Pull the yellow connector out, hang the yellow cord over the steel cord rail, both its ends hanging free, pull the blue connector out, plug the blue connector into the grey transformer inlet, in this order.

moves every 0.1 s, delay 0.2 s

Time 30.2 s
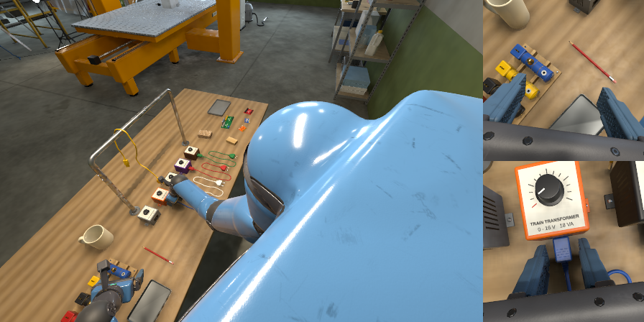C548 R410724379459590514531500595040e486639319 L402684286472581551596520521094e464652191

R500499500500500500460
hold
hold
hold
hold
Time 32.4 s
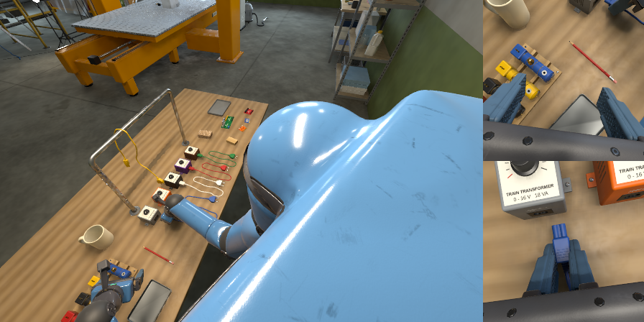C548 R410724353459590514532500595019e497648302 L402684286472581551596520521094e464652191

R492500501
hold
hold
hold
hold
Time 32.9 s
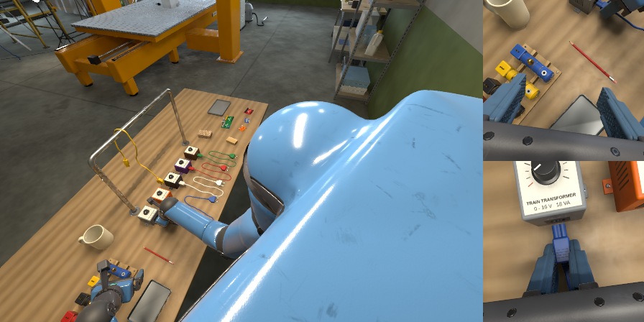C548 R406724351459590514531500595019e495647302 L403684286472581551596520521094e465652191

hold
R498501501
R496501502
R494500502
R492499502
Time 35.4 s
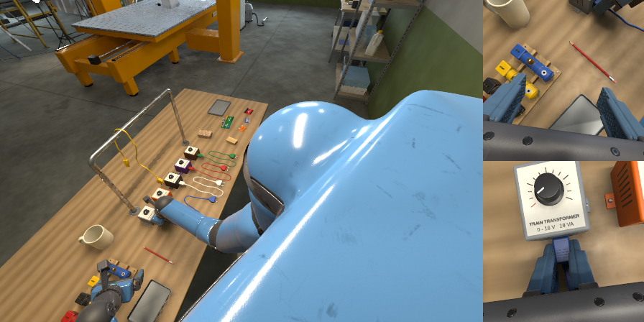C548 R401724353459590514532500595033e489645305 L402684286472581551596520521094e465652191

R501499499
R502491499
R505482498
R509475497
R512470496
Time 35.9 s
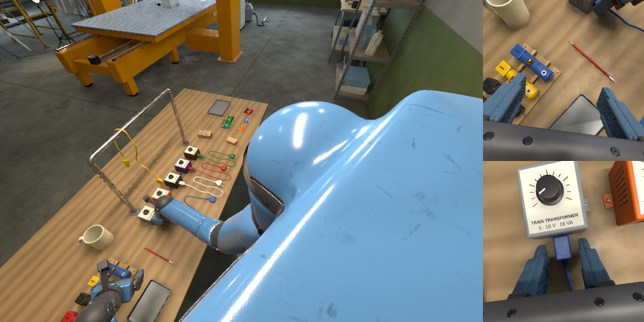C548 R402721353459590514532500595040e490645304 L402684286472581551596520521094e465652191

R516467495
R520467493
R523467492
R524467492
R519474494
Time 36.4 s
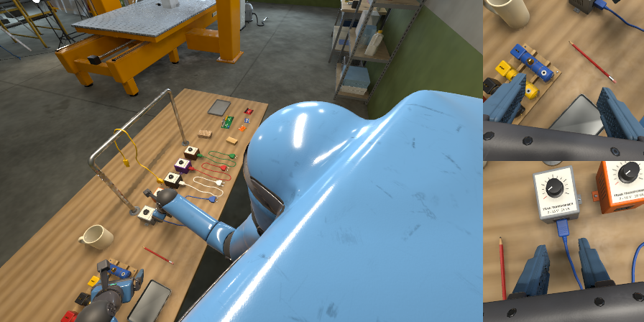C548 R411702349459590514532500595040e502650297 L402684286472581551596520521094e464652191

R513483496
R506492498
hold
R500500500
hold
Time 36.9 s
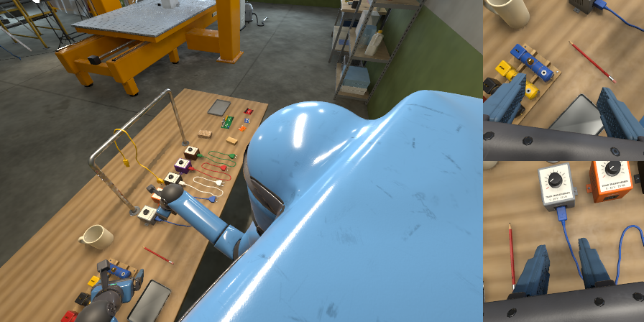C548 R417694347459590514532500595040e507651294 L402684286472581551596520521094e464652191

hold
hold
hold
hold
hold
hold
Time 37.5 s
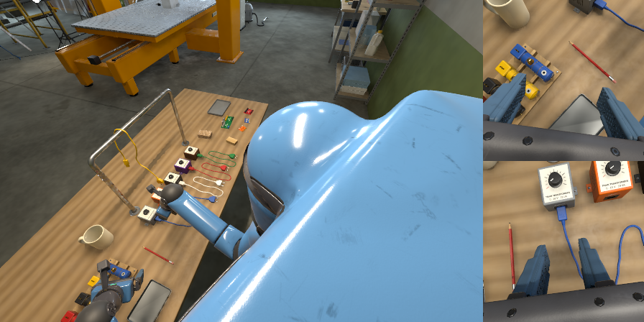C548 R418694347459590514532500595040e507651294 L402684286472581551596520521094e464652191

hold
hold
hold
hold
hold
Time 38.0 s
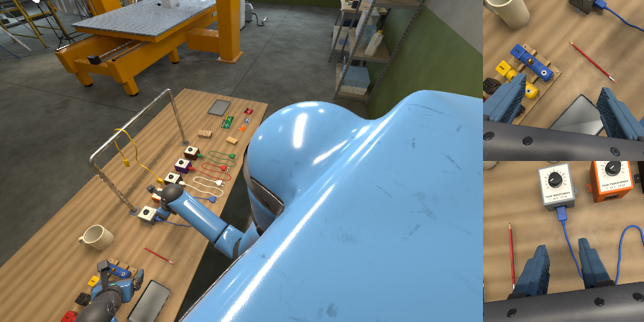C548 R418694347459590514532500595040e507651294 L402684286472581551596520521094e464652191

done
